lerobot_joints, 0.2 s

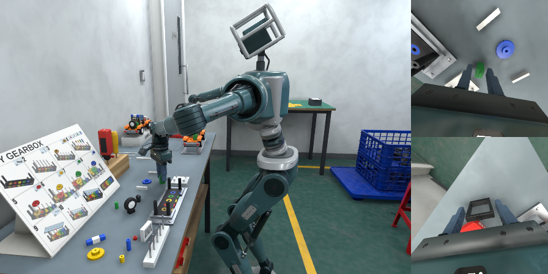R joints 84 51 -100 63 -87 74 -58, 548 -414 842, 1 0 -100, -94 34 -1, 68. L joints 74 76 -95 118 -103 73 98, 360 340 831, 0 -1 -100, 82 -58 1, 32. Torso joints 381. Base. Camera -194 1233 1298, 36 -89 -27, -93 -37 -1
{"right_j1.pos": 83.7, "right_j2.pos": 50.9, "right_j3.pos": -100.4, "right_j4.pos": 63.5, "right_j5.pos": -86.9, "right_j6.pos": 74.3, "right_j7.pos": -57.7, "right_grip.pos": 62, "left_j1.pos": 74.2, "left_j2.pos": 76.3, "left_j3.pos": -95.5, "left_j4.pos": 117.6, "left_j5.pos": -102.9, "left_j6.pos": 73.0, "left_j7.pos": 98.2, "left_grip.pos": 29, "t1.pos": 380.8, "forward.pos": 0.0, "left.pos": 0.0, "turn_left.pos": 0.0}

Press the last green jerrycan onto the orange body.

{"right_j1.pos": 82.9, "right_j2.pos": 50.6, "right_j3.pos": -100.5, "right_j4.pos": 63.0, "right_j5.pos": -87.1, "right_j6.pos": 73.4, "right_j7.pos": -57.8, "right_grip.pos": 62, "left_j1.pos": 73.5, "left_j2.pos": 75.9, "left_j3.pos": -95.8, "left_j4.pos": 117.1, "left_j5.pos": -103.5, "left_j6.pos": 72.2, "left_j7.pos": 98.2, "left_grip.pos": 29, "t1.pos": 380.8, "forward.pos": 0.0, "left.pos": -0.2, "turn_left.pos": 0.0}
